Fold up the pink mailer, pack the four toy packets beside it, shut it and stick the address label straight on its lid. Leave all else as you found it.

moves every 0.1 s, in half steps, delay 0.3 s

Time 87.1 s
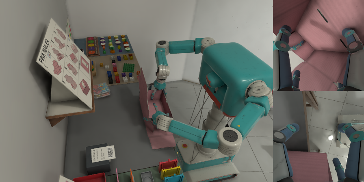C540 R536729514490598515580517443100t500443623i556500623m500557623r434500621e548675577 L529721450490561578516579441126t500566625i573500623m500427623r428500623e597678374

Rr530500501
Rr530500500
Rr530500500
Lt500535479
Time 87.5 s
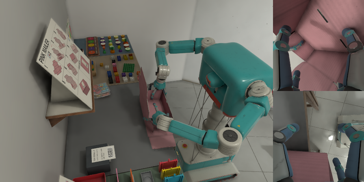C540 R536729514490598516580518443100t500443623i556500623m500557623r437500622e548674577 L529721450490561579516579441126t500566625i573500623m500427623r427500623e597678374

Rr529500499
R498500505496504502500 Lr508500503
R502506499490504507500r529500498
R506510495487504509500m500501500r528500498 Lt500535478
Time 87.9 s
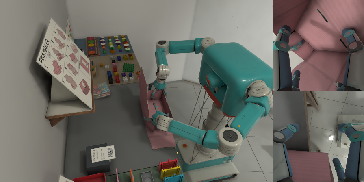C540 R536729514489598516580518443100t500443623i556500623m500557623r441500623e548674577 L529721450490561579516579441126t500566625i573500623m500427623r426500623e597678374

R508512489484504508500
R507508492488502506500 Lt500535478r507500502
Rr515500499
R500500500r511500499 Lt500534480
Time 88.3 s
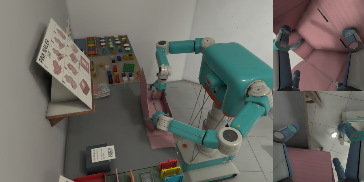C540 R537731512484598509579518441100t500443623i556500623m500557623r451500623e548676579 L529721451490561579515579441126t500567624i573500623m500427623r428500623e597679374

Rm500499500r508500500 Lt500533481r505500501
Rr502500500 Lr504500501
Rr512500501 Lt500533482r503500501
Rr507500503 Lt500532482
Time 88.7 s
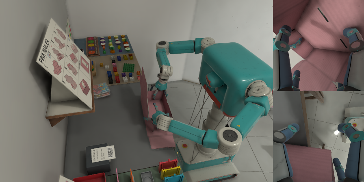C540 R537732511482598505578517440100t500443623i556500623m500557623r456500623e549677580 L529721451490561579515579441126t500568623i573500623m500427623r430500624e597679375

Rr507500502 Lt500532482r502500501
Rr506500501
Lr502500501
Lr501500501
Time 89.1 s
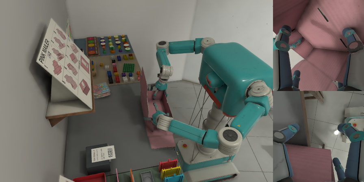C540 R537731511482598505578517440100t500443623i556500623m500557623r455500626e549677580 L529721451490561578515579440126t500567625i573500623m500427623r429500623e597678374

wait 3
R496506497495500503500
R495510494490500507500 Lr502500501
R495512494489500510500r505500501
R494512492491498509500
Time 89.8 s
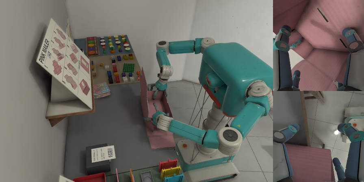C540 R537731511482598504578517440100t500443623i556500623m500557623r455500626e549677581 L529721451490561578515579440126t500567624i573500623m500427623r428500623e597678374

R492514493494498505500
R494516497r504500501
R494516497501502502500
R493520499r504500501
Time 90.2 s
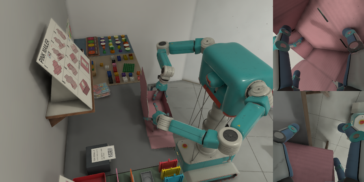C540 R536734510475597497578518440100t500443623i556500623m500557623r460500627e550679583 L529721451490561578515579440126t500567624i573500623m500427623r427500623e597678374

R493526499501500502500
R493532499r504500501
R494532501 Lr503500501
hold
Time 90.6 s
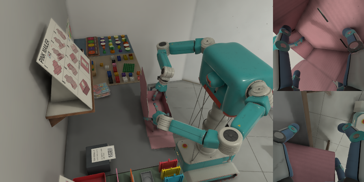C540 R536735509473596495577518439100t500443623i556500623m500557623r463500628e550680583 L529721450490561578515579440126t500567624i573500623m500427623r427500623e597679374

hold
R497522504 Lt500533481r503500501
R500512504
R499506503
R497500504
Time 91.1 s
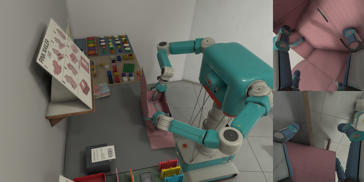C540 R535735509473596493578518440100t500443623i556500623m500557623r465500629e550681584 L529721450489561578514579440126t500567624i573500623m500427623r427500623e597679374

R497498506
R495494507
R493492508 Lt500534480
R493490508
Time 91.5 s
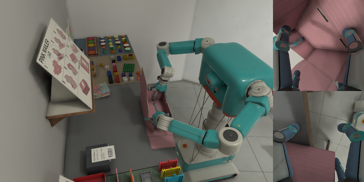C540 R536735509473596495578518440100t500443623i556500623m500557623r463500629e550680584 L529721450490561578515579440126t500567625i573500623m500427623r428500623e597678374

R493492508
hold
Lt500535479r502500501
hold
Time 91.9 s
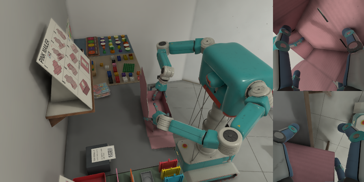C540 R535734510473596496578519440100t500443623i556500623m500557623r461500629e550679584 L529721450490561578515579440126t500566625i573500623m500427623r428500623e597678374

Lt500535478
R498500505498504501500
R504506503498506501500 Lt500536478
R505510502
R504512500497504499500 Lt500535479
R503518501
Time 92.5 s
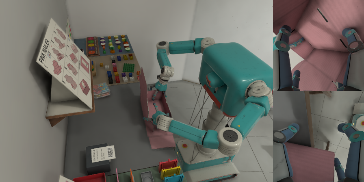C540 R535734510473596497578520440100t500443623i556500623m500557623r461500629e550679583 L529721450490561579515579441126t500567624i573500623m500427623r427500623e597679374

R498522501 Lt500534479
R498530501
R496534502
R497536504
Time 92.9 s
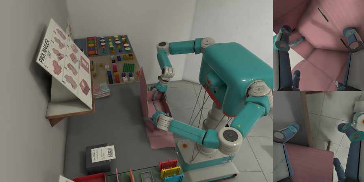C540 R536735510473596496576519438100t500443623i556500623m500557623r461500629e550680583 L529720451490561579515579441126t500568624i573500623m500427623r427500623e597679374

hold
R497534504
hold
hold
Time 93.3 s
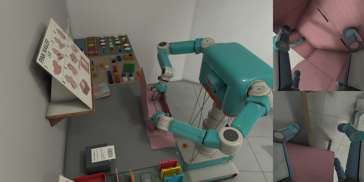C540 R536735509471596494576519438100t500443623i556500623m500556623r463500629e550681584 L529721451489561579514579441126t500568624i573500623m500427623r427500623e597679374

R502524504
R505512504507502496500 Lr504500502
R506504503507508496500
R510498502507516496500 Lt500534480
R512496496504526495500 L504530487
R512496492504534495500
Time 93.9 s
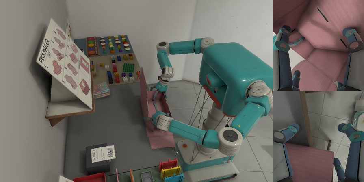C540 R536735509473596495575519437100t500443623i556500623m500556623r461500629e550681584 L529721451490561579515579440126t500567624i573500623m500427623r427500623e597679374

R512494492504536495500
R512494492503538494500 Lr504500501
R509494495503536494500 Lt500534479
R508496498504530495500r510500499
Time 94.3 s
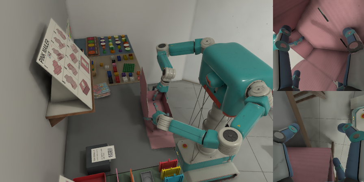C540 R539734508476597504562518424100t500443623i556500623m500556623r459500629e549681579 L529720451490561579515579441126t500567624i573500623m500427623r427500623e597678374

R504496503503518496500m500501500r513501499 L505528488
R498498505m500502499r516501499 Lr502500501
R497498506502506499500r515501499
Rr516501499
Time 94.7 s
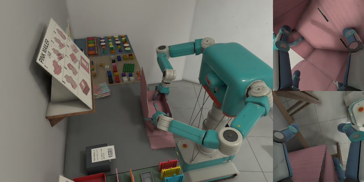C540 R541734507481598510544518412099t500443623i556500623m500555623r454500629e549683574 L529720450490561579515579441126t500567624i573500623m500427623r428500623e597679374

Lt500535478
hold
Rm500500501r500500497
R497500504r485500492
R497500499r483500490
R498498496r484500491
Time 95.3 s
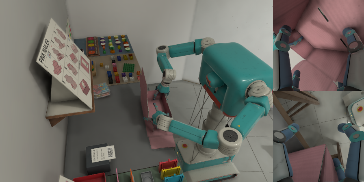C540 R541733508481598511544518412100t500443623i556500623m500557623r455500629e549683574 L529720451490561579515579441126t500568624i573500623m500427623r427500623e598679374

R499492494500502500500r489500494
R499482494r498500500e494476497
R497476495m500499499r504500503e491460496
R498482496m500499499r506500504e494470501
